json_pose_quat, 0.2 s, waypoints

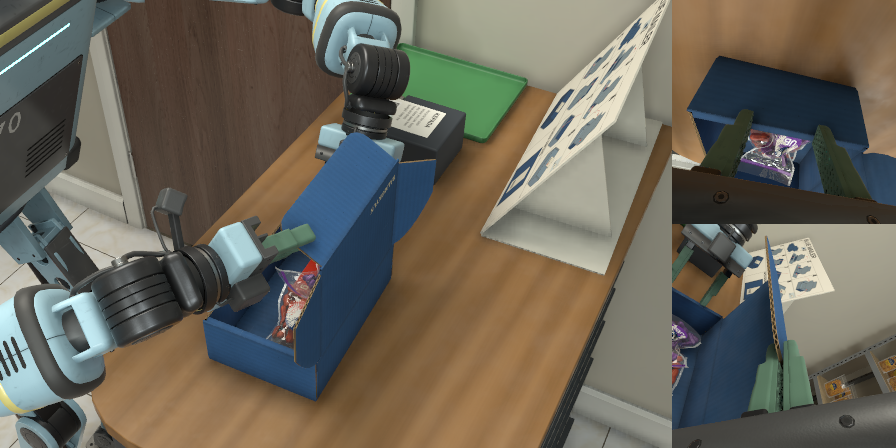R 606 -97 252, 37 91 -21, 50 0 87, 2. L 556 123 87, 0 -48 -88, 100 1 0, 54. Base. Camera 955 -708 923, -33 66 -68, 90 44 0
{"right": {"position": [0.606, -0.097, 0.252], "rotation": [0.029, -0.326, -0.707, -0.627], "gripper": 0.002}, "left": {"position": [0.556, 0.123, 0.087], "rotation": [0.174, 0.683, 0.688, -0.174], "gripper": 0.054}, "base": [0.000, 0.000, 0.000]}

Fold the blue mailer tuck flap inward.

{"right": {"position": [0.606, -0.096, 0.251], "rotation": [0.028, -0.325, -0.705, -0.630], "gripper": 0.000}, "left": {"position": [0.556, 0.122, 0.085], "rotation": [0.173, 0.684, 0.688, -0.172]}}
